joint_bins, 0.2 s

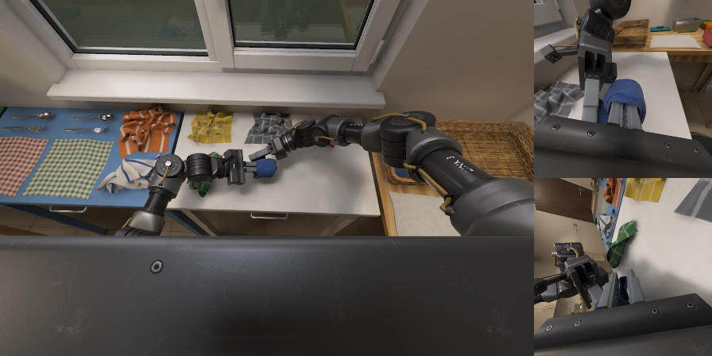R joints 60 11 -110 52 -8 47 -68, 517 49 873, -22 90 -37, 50 -23 -84, 16. L joints 12 10 -13 83 -68 -10 169, 469 16 887, 21 -92 -34, -95 -11 -30, 4. Torso joints 864. Base. Head 0 64. Camera 111 0 1539, 44 0 -90, 0 -100 0

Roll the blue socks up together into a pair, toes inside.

130 124 127 118 128 130 127 50 129 127 128 124 128 127 132 0 128 128 128 128 128 128
